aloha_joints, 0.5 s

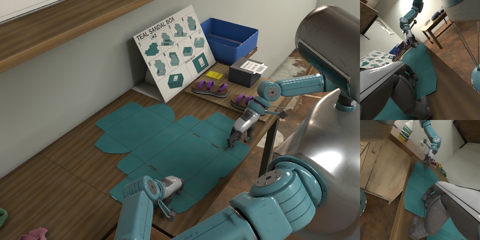R joints 44 60 -60 117 86 -47 -35, 382 -157 2, 3 13 -99, 23 96 14, 31, tips 16 15 107, 16 79 108, 6 44 74. L joints 54 67 -72 115 97 -41 -45, 383 190 3, 3 -14 -99, -22 96 -14, 30, tips 16 -16 107, 16 -78 107, 6 -44 74. Torso joints 340. Base. Camera -76 663 853, 53 -58 -62, -74 -67 -1
[0.944, 1.162, -1.257, 2.014, 1.701, -0.718, -0.785, 0.32, 0.016, -0.016, 0.107, 0.016, -0.078, 0.107, 0.006, -0.044, 0.074, 0.775, 1.042, -1.049, 2.045, 1.495, -0.819, -0.612, 0.32, 0.016, 0.015, 0.107, 0.016, 0.079, 0.108, 0.006, 0.044, 0.074, 0.340, 0.000, 0.000, 0.000]

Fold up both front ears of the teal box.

[0.935, 1.147, -1.263, 2.000, 1.691, -0.709, -0.789, 0.32, 0.016, -0.015, 0.107, 0.016, -0.078, 0.107, 0.006, -0.044, 0.074, 0.767, 1.029, -1.055, 2.030, 1.483, -0.810, -0.619, 0.32, 0.016, 0.015, 0.107, 0.016, 0.079, 0.107, 0.006, 0.043, 0.074, 0.339, 0.000, 0.000, 0.000]
